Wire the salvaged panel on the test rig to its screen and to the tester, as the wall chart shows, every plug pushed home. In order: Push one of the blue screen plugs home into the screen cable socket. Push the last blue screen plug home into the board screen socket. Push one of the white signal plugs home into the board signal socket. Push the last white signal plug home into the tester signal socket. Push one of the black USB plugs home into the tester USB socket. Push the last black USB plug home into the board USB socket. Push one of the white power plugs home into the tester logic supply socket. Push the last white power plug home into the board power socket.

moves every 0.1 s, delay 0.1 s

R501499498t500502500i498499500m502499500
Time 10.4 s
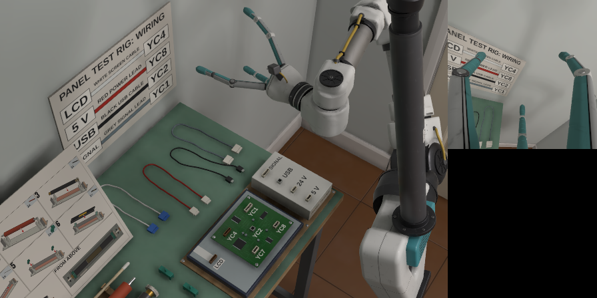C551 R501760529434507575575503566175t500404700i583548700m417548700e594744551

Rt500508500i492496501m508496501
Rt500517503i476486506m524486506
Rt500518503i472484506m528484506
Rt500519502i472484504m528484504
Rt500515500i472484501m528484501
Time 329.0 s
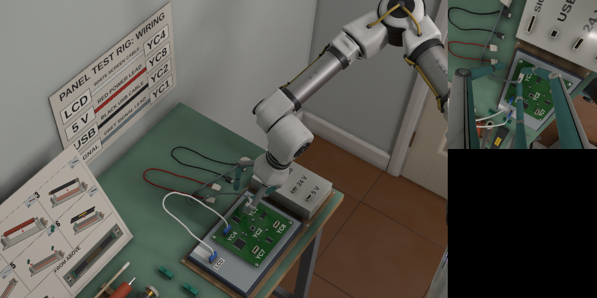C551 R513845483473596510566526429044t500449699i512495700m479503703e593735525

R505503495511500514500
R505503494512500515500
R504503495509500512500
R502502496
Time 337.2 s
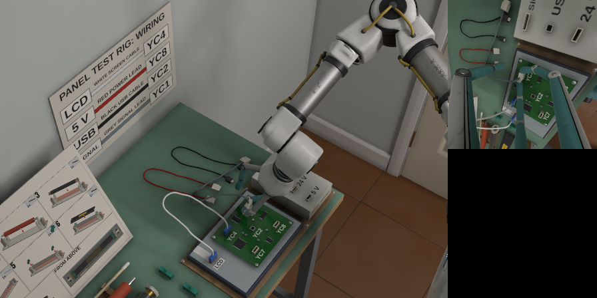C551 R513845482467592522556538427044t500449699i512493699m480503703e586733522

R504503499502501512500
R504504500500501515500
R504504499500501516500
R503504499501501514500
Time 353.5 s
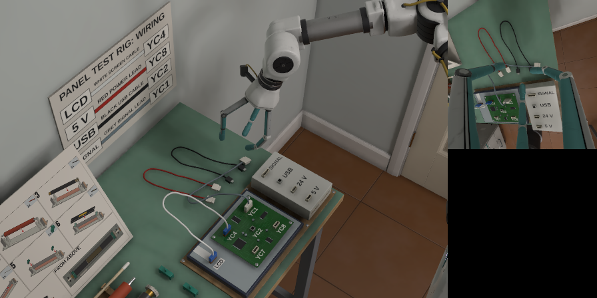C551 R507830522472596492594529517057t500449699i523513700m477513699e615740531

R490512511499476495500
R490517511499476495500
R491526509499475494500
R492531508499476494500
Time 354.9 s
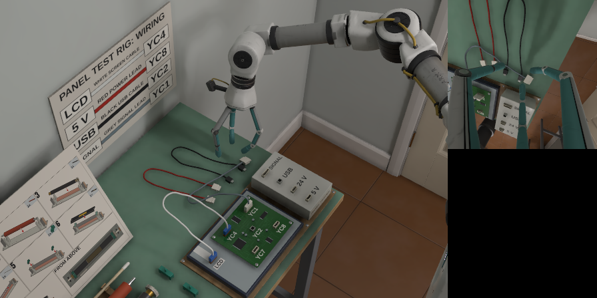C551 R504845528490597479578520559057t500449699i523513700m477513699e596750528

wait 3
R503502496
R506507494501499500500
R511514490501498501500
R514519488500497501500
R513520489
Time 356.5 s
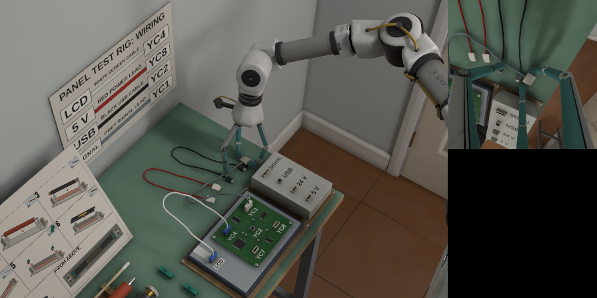C551 R508856523491597480576520561057t500449699i523513700m477513699e599755529

Ri500500499m505497501
Ri495497501m504497501
Rm505497501
Rm506496500
Rm507496500
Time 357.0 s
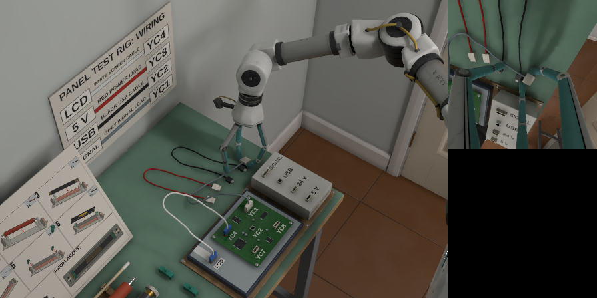C551 R508856523491597480576520561050t500449699i520511701m482510701e599755529

Ri499500500m507497499
Rm507498499
Ri498500500m506500499
hold
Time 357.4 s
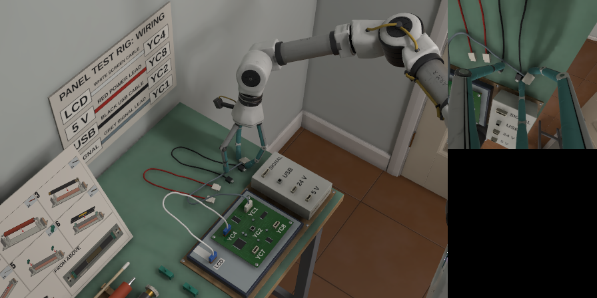C551 R508856523491597480576520561049t500449699i520511701m484508701e599755529

Ri497499500
Rm505500499
hold
hold
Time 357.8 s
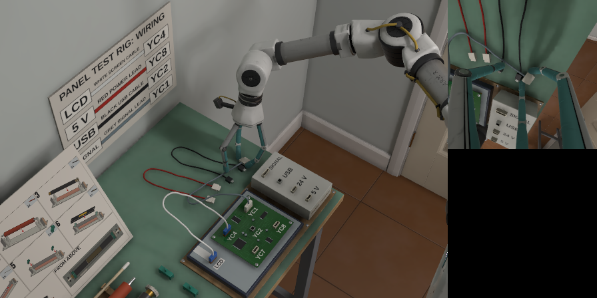C551 R508856523491597480576520561049t500449699i520510701m484508701e599755529

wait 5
R500496499
R500493499
R500489499
R501488499
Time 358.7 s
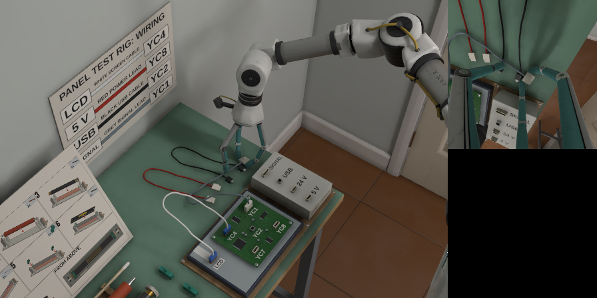C551 R508855524491597480576520561049t500449699i521510702m484509701e599754529

R501490498
hold
hold
hold
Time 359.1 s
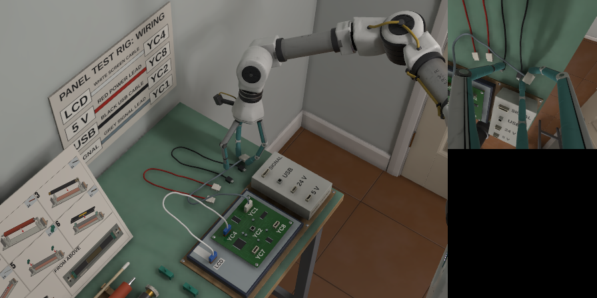C551 R508853523491597480576520561049t500449699i521510702m484509701e600753529

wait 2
Ri490496498m508496498
Ri489496497m510495497
Rm511496497
Rm512498496
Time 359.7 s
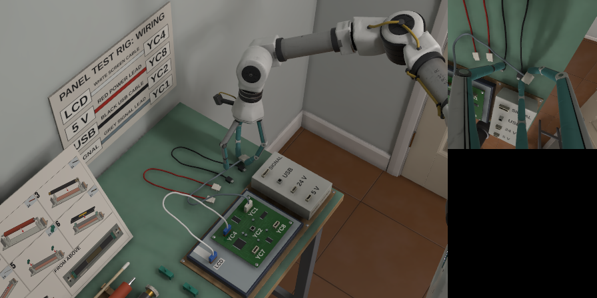C551 R508852523491597480576520561047t500449699i520509701m484506701e600753529

Rm514501497
hold
Rm514501496
hold
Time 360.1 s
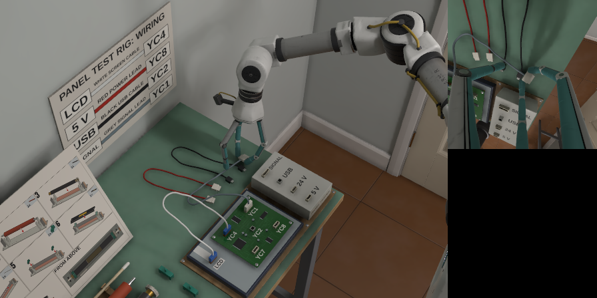C551 R508852523491597480576520561047t500449699i521509702m486507701e600753529

hold
R501496498500503500500e500496500
R501492498501507499500m501498500e501493500
R502486497501513498500m501497500
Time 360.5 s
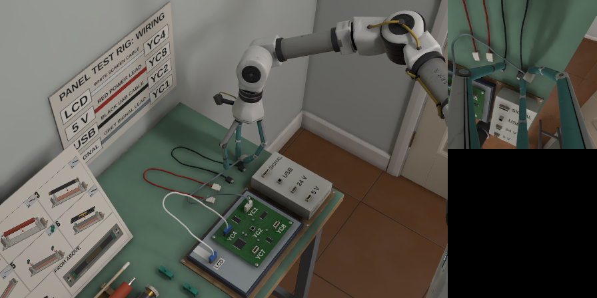C551 R508852523490597480578520560044t500449699i520509702m490506699e600752529

R502481496502518497500m502496500
R503477496502522496500m506498500
R502476495502523496500m510501499
R503477494502524496500m511503498
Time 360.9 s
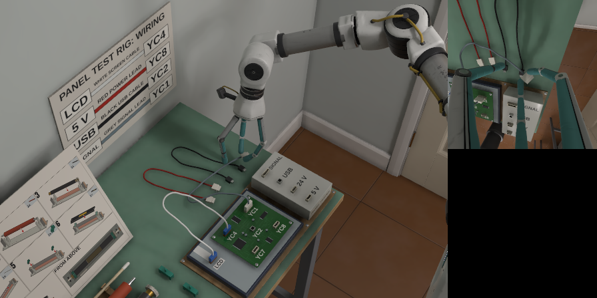C551 R509846523490598484589516542043t500449699i518509701m487502701e602747530

R504480492502524496500m511503497
R505482490503524496500
R507485488503524496500
R507487487503524496500
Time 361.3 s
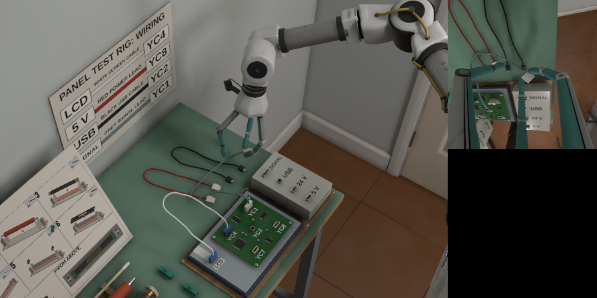C551 R510841521490599489598511518043t500449699i520510702m490503700e603743529

R508488487502524496500e500485498
R508489487502525495500e500487498
R507488487502525495500e500488498
R509490486502524495500e500494499
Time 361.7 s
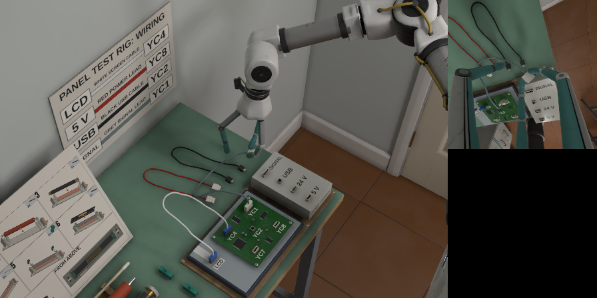C551 R513837517493600493599507492043t500449699i520510702m490503700e603738529

R510492485502524496500e501498500
R512495483502524496500e504499501
R514497481502524496500
R516499480503524496500
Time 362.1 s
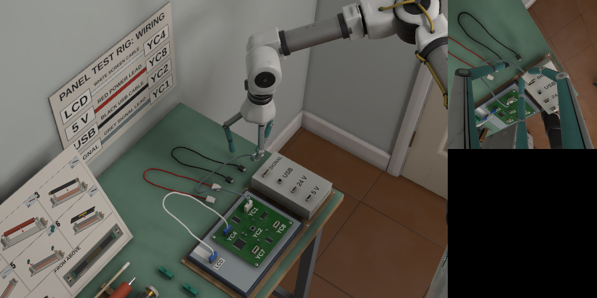C551 R516836513496600497594503466043t500449699i520510702m490503700e603737529

R516501480502523496500
R514501482502520496500
R511501486501515497500
R507500491501510498500
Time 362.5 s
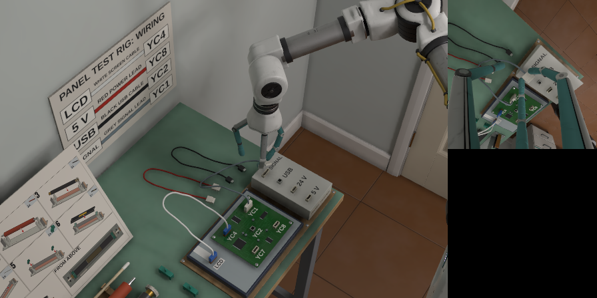C551 R521836508499600500584500446043t500449699i520510702m490503700e603735528

R504499495
hold
hold
hold
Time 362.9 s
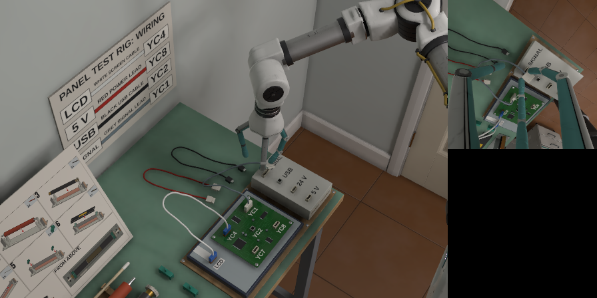C551 R521836507500600500582500442043t500449699i520510702m490503700e603735528

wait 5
R503505496
R505511494
R507516490503500498500e497508501
R507516488505500497500e490511499
R506513488507500495500e483508496
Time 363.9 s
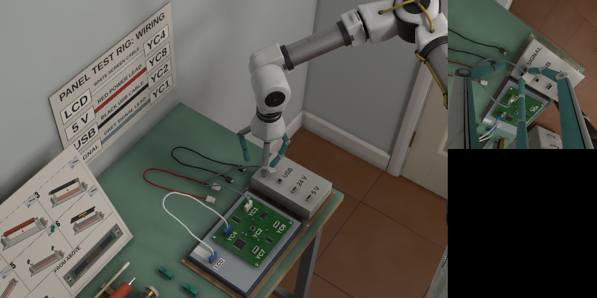C551 R523841505501600502582500442043t500449699i520510702m490503700e602737528

R504510490508500494500e480503494
R502506493507500495500e482501494
hold
hold
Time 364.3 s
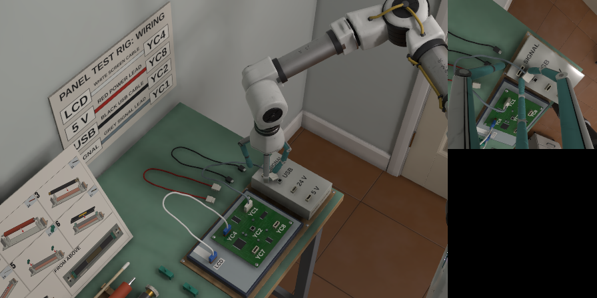C551 R524843503507599509582500442043t500449699i520510702m491503700e596737526

Rm500504500
Rm500507500
Rm501509499
hold
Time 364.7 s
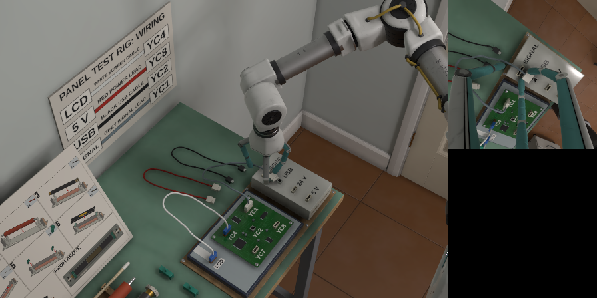C551 R524843503507599510582500442045t500449699i518509701m487507700e595737526

Rm507503499
Rm509500499
hold
hold
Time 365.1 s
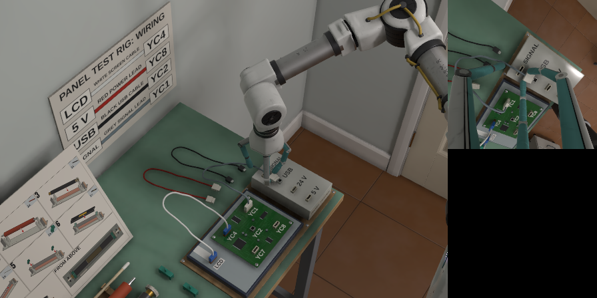C551 R524843503507599510582500442046t500449699i519509701m487510700e595737526

hold
Ri506504500m495503500
Ri505503500m496502499
Ri505503499
Ri506503500m494503500
